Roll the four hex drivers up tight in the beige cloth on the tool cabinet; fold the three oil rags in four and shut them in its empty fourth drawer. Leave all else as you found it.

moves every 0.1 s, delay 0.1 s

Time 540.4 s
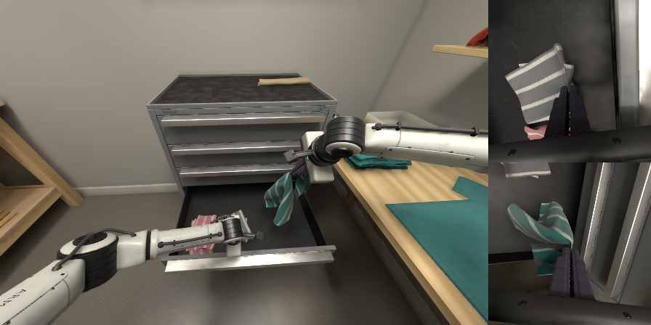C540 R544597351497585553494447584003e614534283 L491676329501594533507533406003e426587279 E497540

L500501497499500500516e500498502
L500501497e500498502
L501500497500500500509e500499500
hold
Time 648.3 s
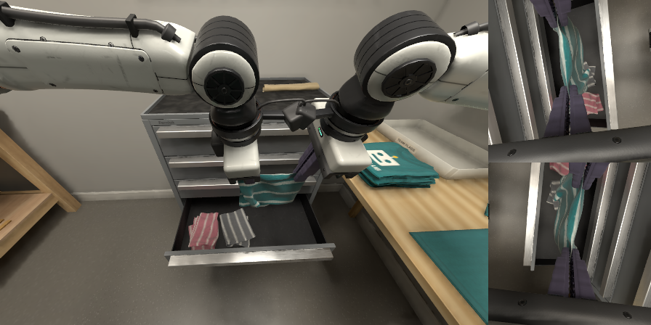C540 R532570319493594534494466594004e610518283 L503571318511593534506534406004e421504286 E497540

L500501500
hold
R500501500
hold
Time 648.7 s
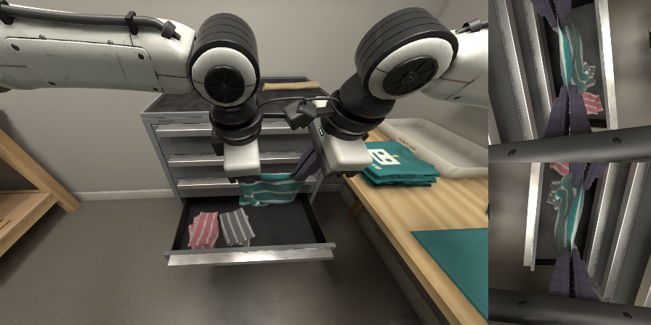C540 R532570319493594534494466594004e610519283 L503571318511593535506534406004e421505286 E497540

hold
R502503502 L501503502
R504507505501500500500 L503506504501500500500
R507513510502500500500 L507513510502500500500
R510520514503500500500 L510520514503500500500
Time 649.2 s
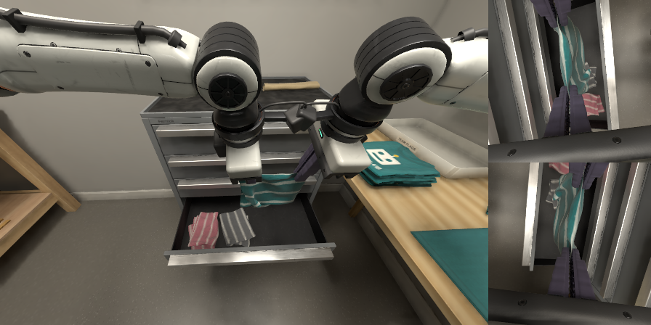C540 R534573322493593535494465593004e612521283 L505574320511593536506535407004e423506287 E497540

R512524517504501500500 L512523517504501500500
R512524517504501500500 L512523517505501500500
R511523516504500500500 L511523516504500499500
R511524516504500500500 L511524516504500499500
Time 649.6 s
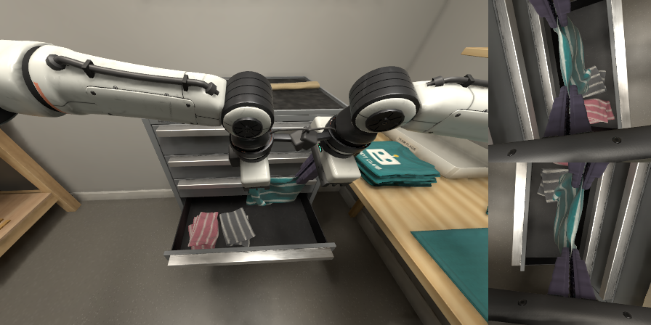C540 R539583329493591540494460591004e616527281 L510584327511591541505541409004e428511291 E497540

R510525516504500500500 L510524516504500499500e512509505
R510524516504500500500 L510524515504500500500e512510505
R509524515504500500500 L509524515504501500500e511514506
R508525514505501500500 L508525515504501499500e509514505
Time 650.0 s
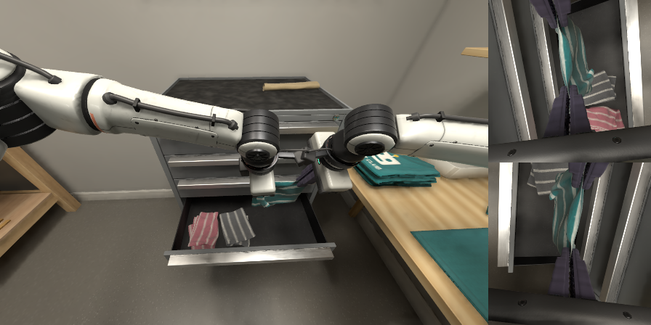C540 R543594336493589545494455589004e618533279 L514595334512588546505546411004e434517294 E497540

R507525514505501500500 L507525514504500499500
R507525514504500500500 L507525513505500500500
R507526514504500500500 L507526513505500500500
R507528513504500500500e501509500 L506528514504500500500
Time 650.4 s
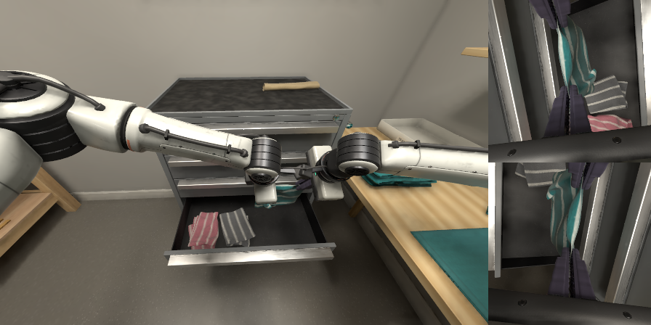C540 R546606342493586550495449586004e619539278 L517606340512585551505551414004e439524296 E497540

R506529513504500500500e499510501 L506528513503501500500e506512502
R505528514504500500500 L506528513504501499500e511520503
R505529513504501500500 L505529513504500500500e509522502
R505530512504501500500 L504530512504500500500
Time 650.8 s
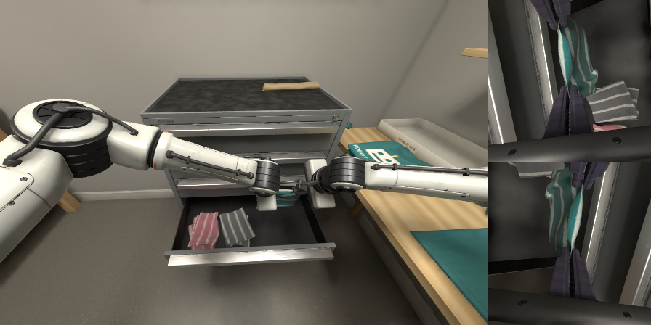C540 R549619348494583555495444583004e618544279 L520619346513582556505555417004e444533297 E497540

R505529512504500500500 L505528512504500500500
R504527512504500500500 L504528511504500499500
R503526511504500500500 L503526511504501499500
R503525510504500500500 L503524510504501500500
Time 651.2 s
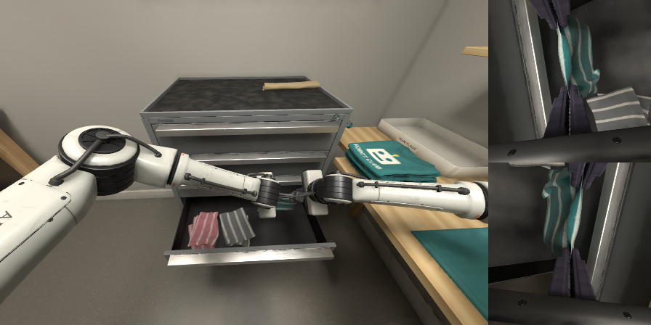C540 R550629353494580559495440580004e617549279 L521630351513579560505559420004e447540297 E497540

R503523509503500500500 L502523509504500500500
R501521508503500500500e493510504 L501521508503500500500e509515497
R501520508503500500500 L501519508502500500500
R501519508 L501518507502500500500
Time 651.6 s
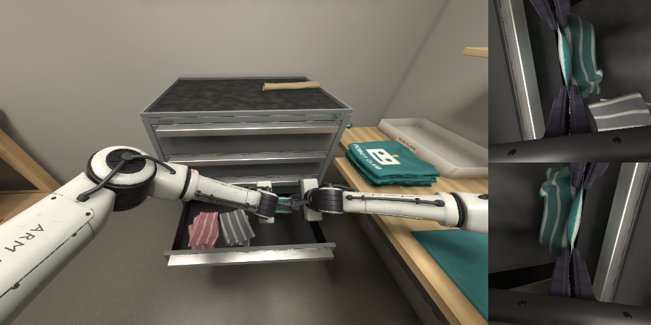C540 R551641357494577564495436577004e614556281 L522641355513576564505564423004e452550296 E497540

R501518507502501500500 L501518507502500500500e502524496
R501516507502501500500 L500517507502500500500e500524495
R500515506502500500500 L499516506502500500500
R500515506502500500500 L501515506503500500500
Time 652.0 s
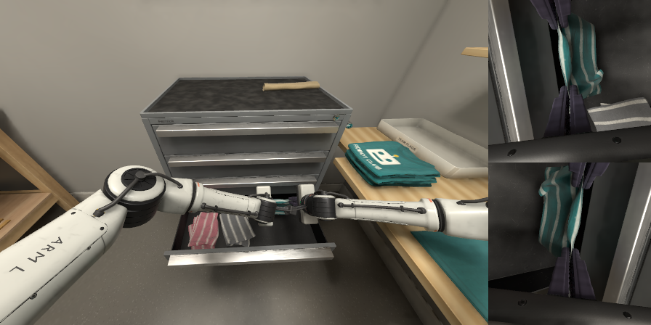C540 R551649360494575565495434575004e611561282 L522649358513574566505566425004e453559294 E497540

R500514506502500500500 L501514505e503518494
R500512506502500501500 L500512505502500500500e500518494
R500509503 L498509504
R500506502501500500500 L500506502
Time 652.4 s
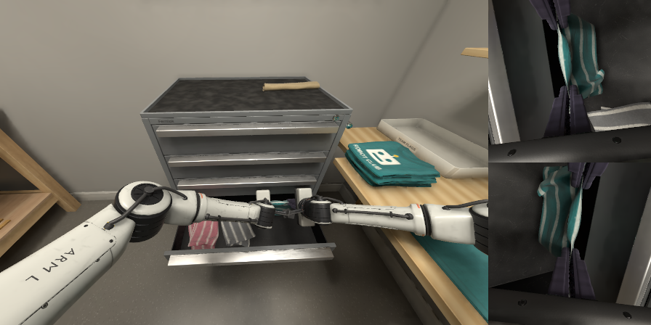C540 R552654362494574567496433574004e609564282 L522654360513573567504568426004e454565292 E497540

L500503502501500500500
hold
R500500500
hold
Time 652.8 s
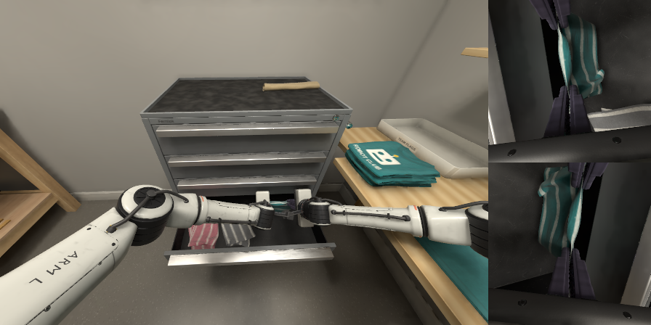C540 R551655363494574567496432573004e609565282 L522655361513572568504568427004e454566291 E497540

hold
hold
R500500500501500500500
R500500501
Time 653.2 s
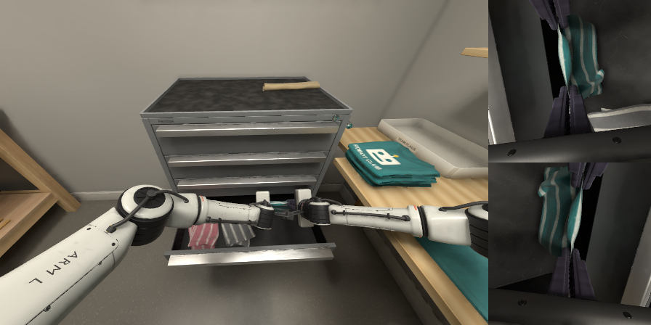C540 R551655363494573568495432573004e609566282 L522655361513572568504568427004e454566291 E497540

hold
hold
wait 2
R500501500 L500501501
R500503500 L500503501
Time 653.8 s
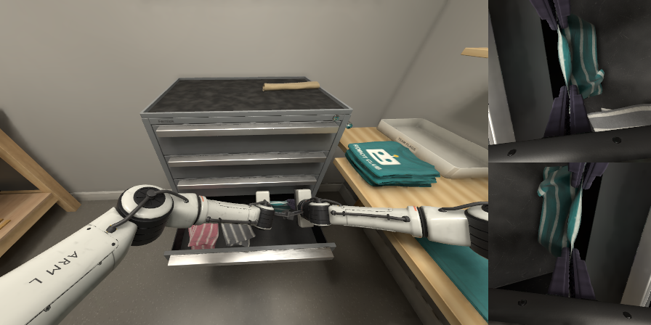C540 R551655363494573568495432573004e609566282 L522655361513572568504568427004e454566291 E497540

R501506499 L500506499
R501507498 L500507498
R501507496499500500500 L500507497
R501506493498500500500 L499506495499499500500
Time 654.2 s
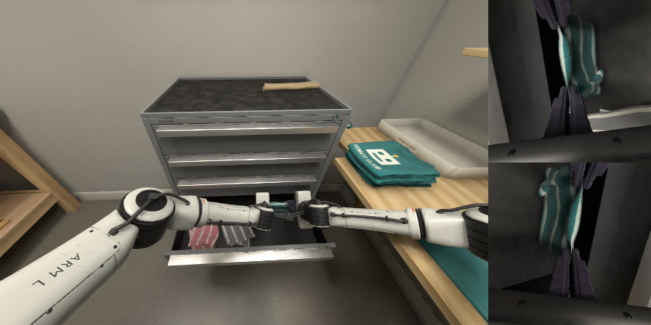C540 R551657362494573568495432573004e608567282 L522657361513572568505568427004e455568290 E497540

R501505489498500500500 L500505490498499500500
R501504486498500499500 L500504486497500500500
R501504485497500499500 L501505484497500500500
R501505485497500500500 L500505485497500500500
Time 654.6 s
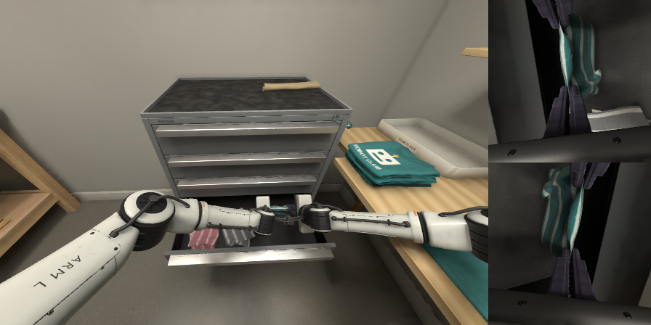C540 R552659357494575565495434575004e610567280 L523659356513574566505566425004e454569290 E497540

R501506486496501500500 L500506485496500500500
R501507486495501500500e501495502 L501506486495500500500
R501507487494500499500e500495503 L501507487494500500500
R501508487494500499500e500497501 L501508487494500500500
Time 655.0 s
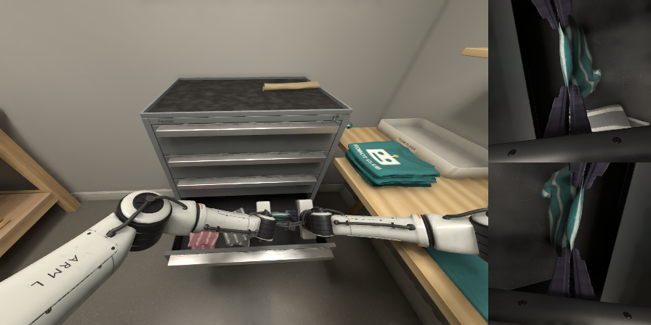C540 R552662352494579561495439579004e610566280 L523662350513578562505562421004e453569290 E497540

R501508487494500500500 L501509487494500500500
R501509487494500500500 L501509487494500500500
R501509488494500500500 L501509488494500499500
R500509489494500500500 L500509488494500499500
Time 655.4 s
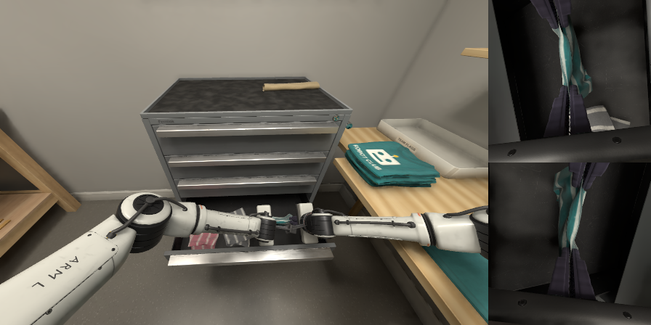C540 R553666346495584554495446584004e610566280 L524666344514583554505554416004e453570290 E497540

R500510489494500499500 L500510489494500500500
R501511489494500499500 L501511489494500500500e503501499
R501511489493500500500 L501511489493500500500
R501510489493500500500 L500511490493500500500
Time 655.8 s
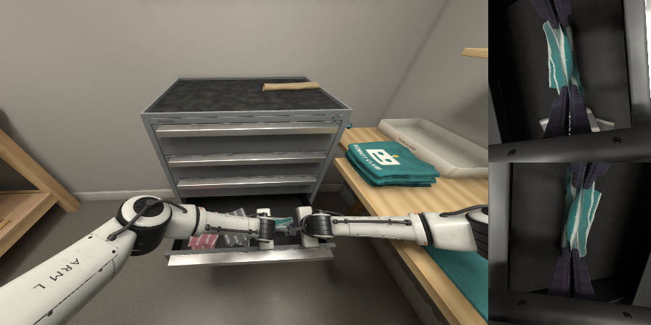C540 R553671340496589545494455589004e609566281 L524671339514588546506545411004e453571289 E497540

R501511489493500499500 L500511489493500500500
R501512490493500499500 L500511490494500500500
R501509493495500500500 L500508493495500499500
R500505495497500500500 L500505496497500499500
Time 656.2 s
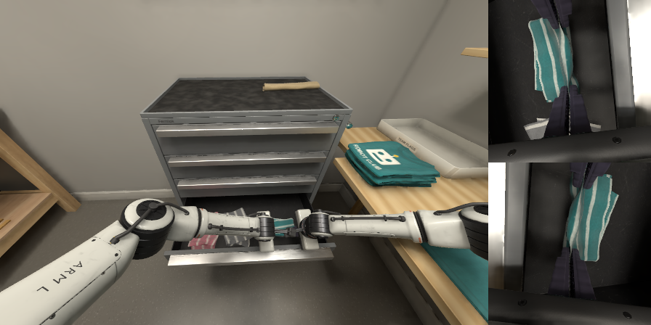C540 R553675336496593535494464593004e607566283 L524675334515592537506536407004e454574288 E497540

L499502498
L500501499
hold
hold
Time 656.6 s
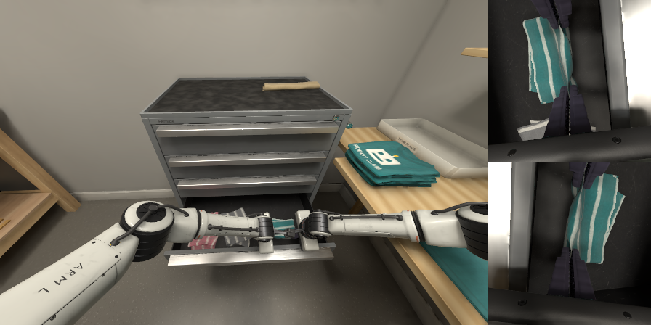C540 R553676335496594534494466594004e607566283 L524676333515592535506535406004e454574288 E497540

L500500500499500501500
R500501499 L500501499
R500502498499500500500 L500502497499500500500
R500503497 L499502496498500500500
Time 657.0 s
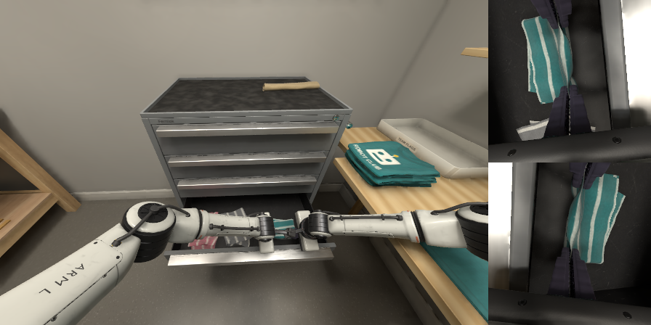C540 R553676335496594534494466594004e607566283 L524677333515593534506534406004e454574287 E497540

R500503497499500500500 L499502497
R501502498499500500514 L500501499499500500515
hold
L500500500
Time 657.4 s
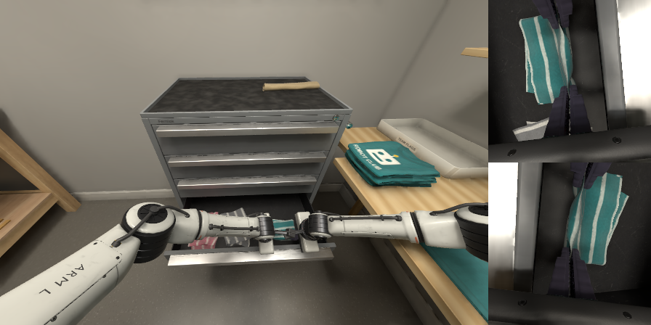C540 R553677334496595532494468594016e607567283 L524677332515593533506532405016e454575287 E497540

hold
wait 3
L500499499
R499498499
R500496498 L500496499
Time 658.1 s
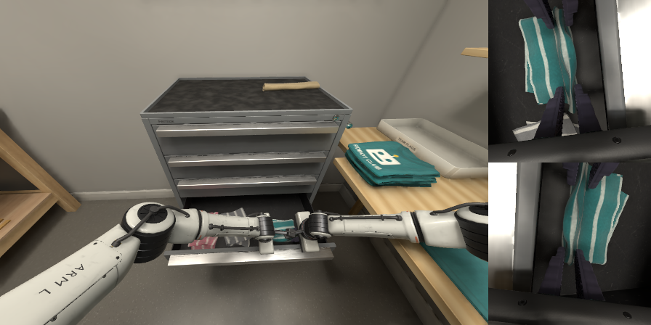C540 R553677334496595532494468594018e607567283 L524677332515593532506532405019e454575287 E497540

R500495498499500500500 L500494498499500500500
R500493498 L500492497
R501492497 L500491497
R501491497 L501490497
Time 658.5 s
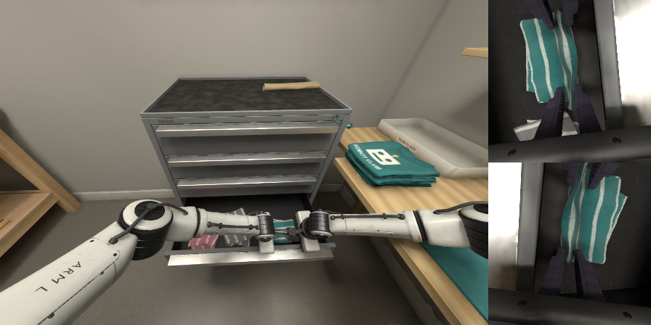C540 R553675333496595531494468595018e608565283 L524675331515594532506531405019e453573288 E497540

R500490498499500500500 L500489497499500500500
R499489498e503492501 L500487498
R500488497e504490501 L500486497e496488506
R501486497 L501484497
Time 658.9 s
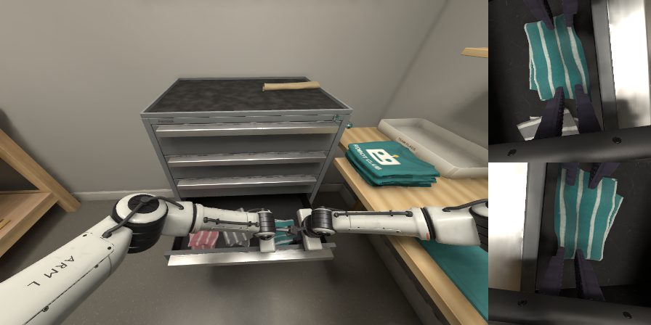C540 R553670332496595531494469595018e610561282 L524669330515594531506530405019e450569291 E497540

R501484498500501500503 L500482498500500500503
R500482498 L500480499
R499481499500500500505 L498478499500500501506
R499479500 L495475499501500501500
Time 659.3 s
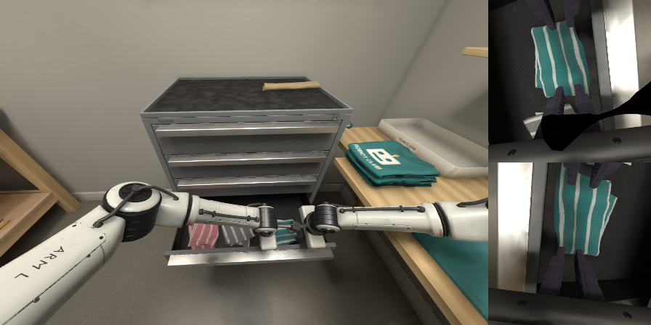C540 R554662331496595531495469595018e613557281 L524660329515594531506531405025e448563293 E497540

R498476500501500500508 L492472499502499502503
R498473501502500501500 L489471499
R497472501502499501503 L488472498501500502500e487479505
R496471502501499501500 L485475499501500502500e488478505
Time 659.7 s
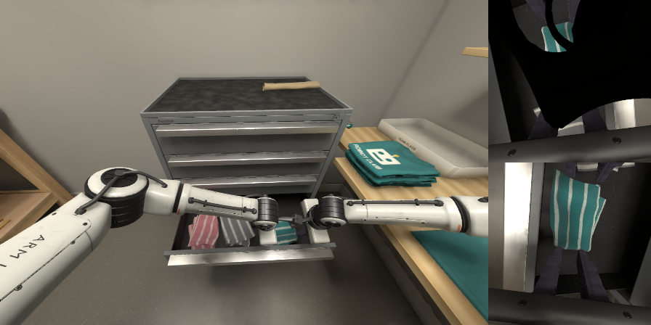C540 R553651331495594533494467594029e616552279 L520648328513593533506533406028e442555295 E497540

R495471503501500501503 L483478499501499502505e484483503
R496473502501500501500 L479481498501499502500e483485502
R494473503502499502503 L477482499502499502503
R493473504502499502500 L474485499
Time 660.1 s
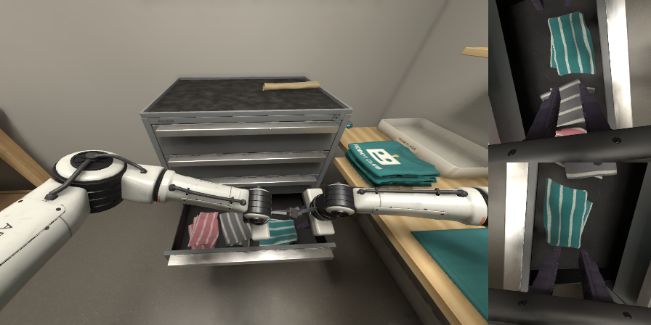C540 R551639332493594535494465593035e619547278 L512638327510593536506535407036e435547296 E497540

R493474504 L473487499501500501500
R495481504501500501500 L478490499
R497489503 L486495499500500501500
R499495501 L494498500
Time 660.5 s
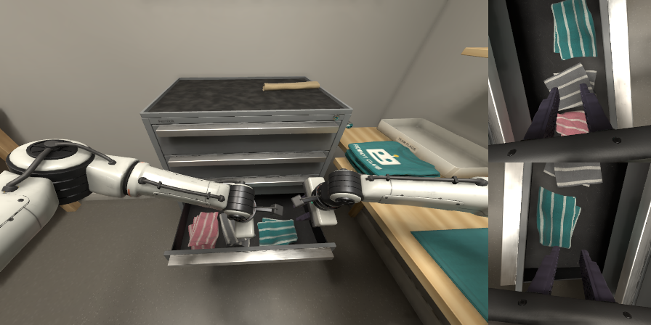C540 R548629333491593537494463593035e619545278 L502633327509592537506537407036e426544295 E497540

hold
hold
hold
L495500500
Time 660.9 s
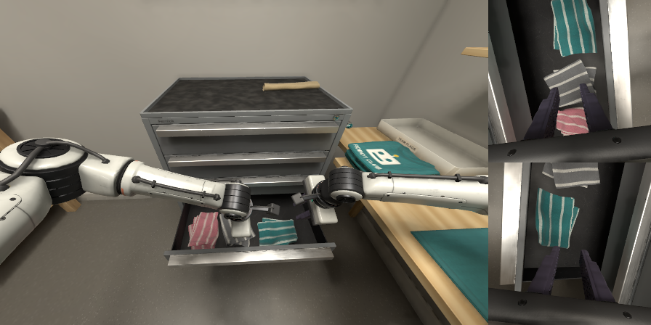C540 R548628334491593537495463593035e619544278 L501633327508592537505537407036e425544295 E497540

L489501500499499500500
L479501499498499501500
L471502498498500501500
L468502499498500501500
